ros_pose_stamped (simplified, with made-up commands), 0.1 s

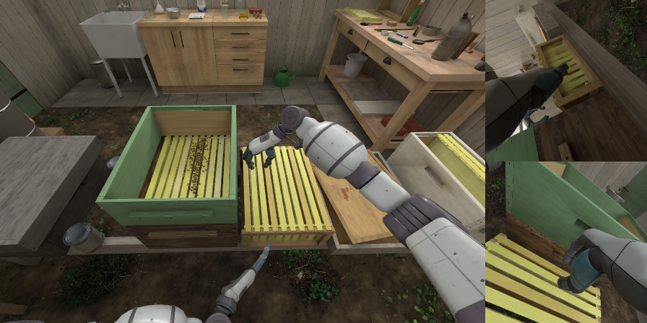R 737 -70 790, 0 0 -100, -2 100 0, 38, tips 21 29 153, 30 87 155, 6 87 155. L 425 31 628, 92 30 -26, -29 95 8, 35, tips 72 -128 92, 37 -177 120, 6 -189 126. Base. Head 0 49. Camera 203 1 1419, 66 0 -75, 0 -100 0
right_pose: {position: {x: 0.7371, y: -0.0698, z: 0.7901}, orientation: {x: 0.011, y: -1.000, z: 0.000, w: 0.001}}
right_gripper: {position: 0.0380}
right_thumb: {thumb_x: 0.0214, thumb_y: 0.0287, thumb_z: 0.1534}
right_index: {index_x: 0.0297, index_y: 0.0872, index_z: 0.1549}
right_middle: {middle_x: 0.0059, middle_y: 0.0869, middle_z: 0.1547}
left_pose: {position: {x: 0.4249, y: 0.0306, z: 0.6281}, orientation: {x: -0.090, y: 0.787, z: 0.122, w: 0.598}}
left_gripper: {position: 0.0351}
left_thumb: {thumb_x: 0.0719, thumb_y: -0.1279, thumb_z: 0.0917}
left_index: {index_x: 0.0372, index_y: -0.1774, index_z: 0.1198}
left_middle: {middle_x: 0.0063, middle_y: -0.1895, middle_z: 0.1256}
base: {forward: 0.0000, left: 0.0000, turn_left: 0.000}
head: {pan: 0.000, tilt: 0.851}

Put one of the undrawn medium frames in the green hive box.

right_pose: {position: {x: 0.7382, y: -0.0557, z: 0.7451}, orientation: {x: 0.011, y: -1.000, z: -0.001, w: -0.002}}
right_gripper: {position: 0.0381}
right_thumb: {thumb_x: 0.0209, thumb_y: 0.0283, thumb_z: 0.1534}
right_middle: {middle_x: 0.0060, middle_y: 0.0868, middle_z: 0.1548}
left_pose: {position: {x: 0.4213, y: 0.0660, z: 0.5871}, orientation: {x: -0.096, y: 0.735, z: 0.134, w: 0.658}}
left_gripper: {position: 0.0352}
left_middle: {middle_x: 0.0061, middle_y: -0.1895, middle_z: 0.1259}
base: {forward: -0.0001, left: 0.0000, turn_left: 0.000}
